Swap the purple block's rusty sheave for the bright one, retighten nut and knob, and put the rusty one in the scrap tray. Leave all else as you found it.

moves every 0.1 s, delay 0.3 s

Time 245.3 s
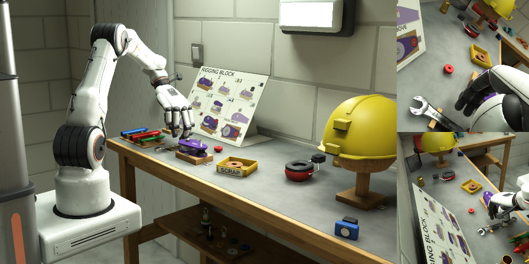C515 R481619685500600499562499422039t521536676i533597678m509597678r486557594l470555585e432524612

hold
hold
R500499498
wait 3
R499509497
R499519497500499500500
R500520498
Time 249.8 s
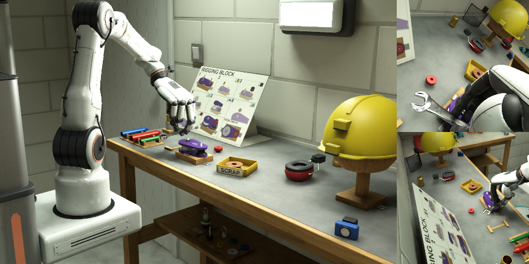C515 R484608661499600501582501443012t521547677i535580678m509580678r486560579l469559572e426508586

R505498447499483499500
R505501450500484500500
R503509466500489500500
R502515484499495499500
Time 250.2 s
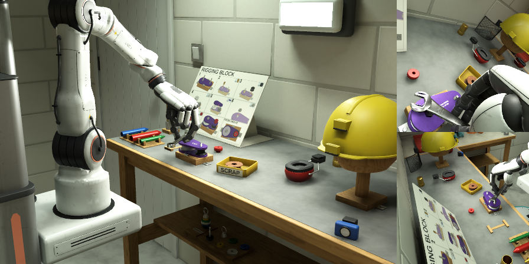C515 R486608642500600500593500464012t521547677i535580678m509580678r486560579l469559572e419503560

R501512495
hold
hold
hold
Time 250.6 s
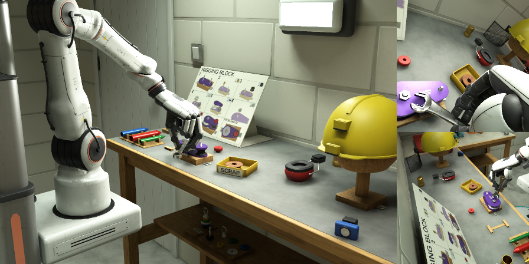C515 R487612627500600500598500482012t521547677i535580678m509580678r486560579l469559572e411504544

hold
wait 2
R501500500
Rt504525492i496485495r500501500
hold
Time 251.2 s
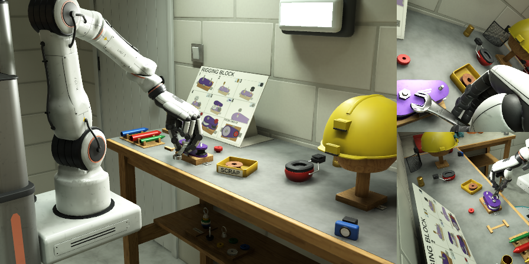C515 R487613627500600500598500481012t521547677i535580678m509580678r486560579l469559572e412504545

hold
hold
R500499502500501500500
R500500504500502500500
R500500506500502500500
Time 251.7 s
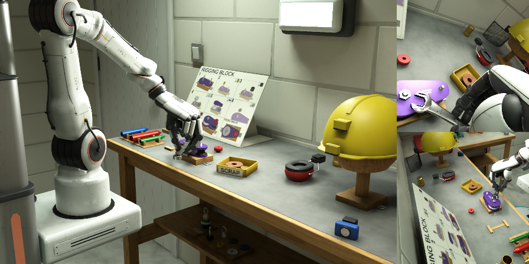C515 R488613627500600500598500481012t521547677i534580679m509580678r486561580l469559572e412503545

R500500507500502500500
R500500507
R500500507
R499499507
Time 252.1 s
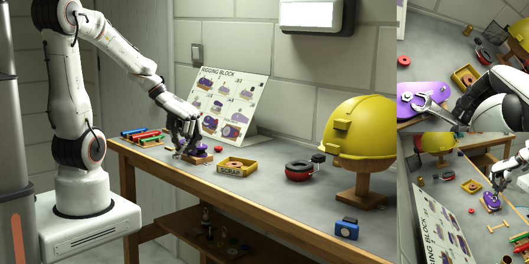C515 R488613628501600500598499479012t521547677i534580679m509580678r486561580l469559572e413503547

R499499506
R500499505
R500499504
R500499502
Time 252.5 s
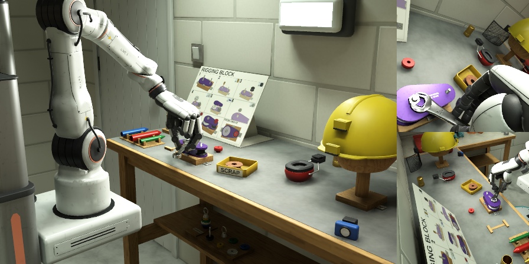C515 R487613631501600499598499478012t521547677i533579679m509580678r486561580l469559572e415503550

hold
hold
R498499500500504500500
R495499500500508500500
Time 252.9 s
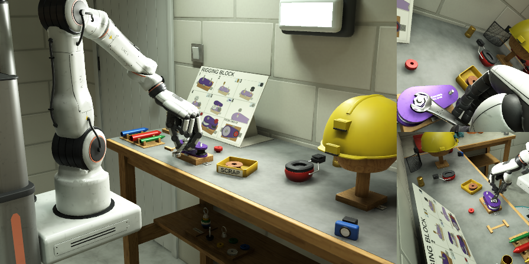C515 R487613634501600499598499478012t521547677i533579679m509580678r486561580l469559572e416503552

R491500502500512500500
R488500503500514501500
R487500504500516501500
R488499504500516501500t505526491i497485493m499490495
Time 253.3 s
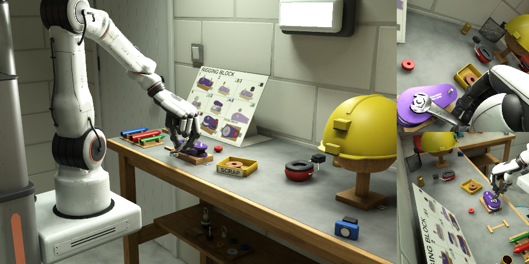C515 R486613634501600500596499470012t521547677i533579679m509580678r486561580l469559572e416503553

R489499505500516501500
R488499506500517501500
R488499507500517501500
R488499508500517501500
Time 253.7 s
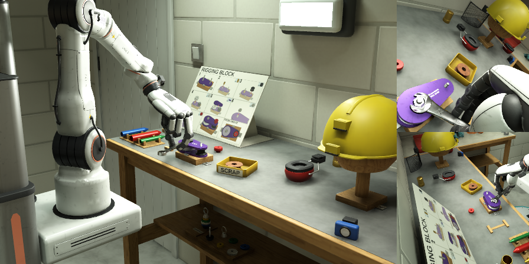C515 R481613635501600500587499451012t521547677i533579678m509581678r486561580l469559572e419503559

R490499509500516501500
R490499509500516501500t505524492i497484494m500488495
R492499508500513501500
R494499507501509501500
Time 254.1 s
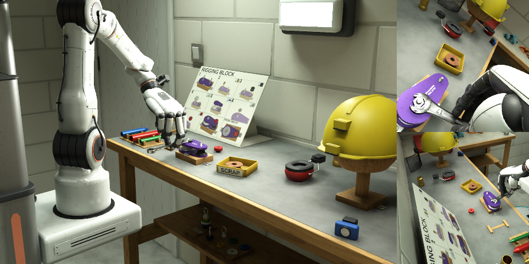C515 R476613638501600500570499429012t521548676i534580678m508582678r486561580l469559572e421504568

R496499504501505501500
hold
hold
R501498500501497500500
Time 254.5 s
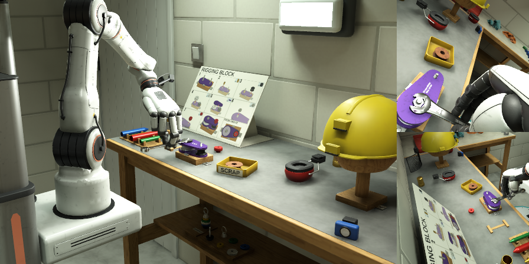C515 R473614641501600499557499418012t521548676i534580678m510582678r486561580l469559572e423505576

R502498499501494500500
R503498498501493500500
R504499497501493500500t506524492i496483493
hold
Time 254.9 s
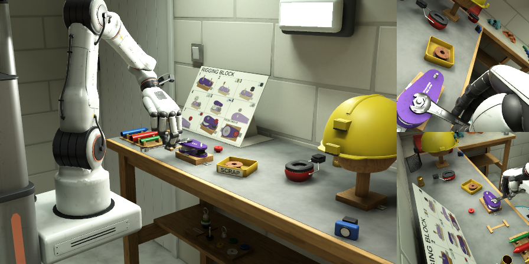C515 R473614641500600499558499419012t521548676i534580678m510582678r486561580l469559572e423505576

hold
R501498499500500500500
hold
hold
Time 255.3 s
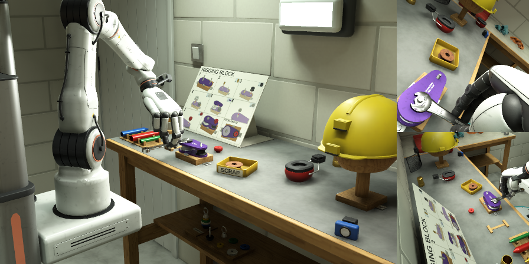C515 R474614640500600500564500423012t522547677i534580678m510581678r486561580l469559572e422504573

R499499498
R498499496
R497499493
R495500491
R494499490
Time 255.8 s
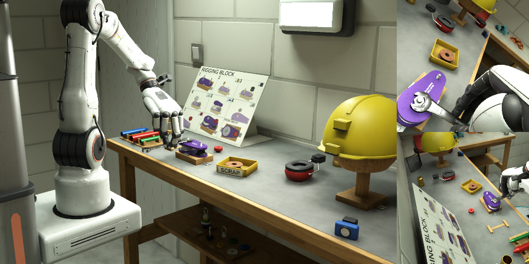C515 R474613640500600500564500423012t522547677i534580678m510581678r486561580l469559572e422504573

R495499491
R496499492
R497498494
R499495497
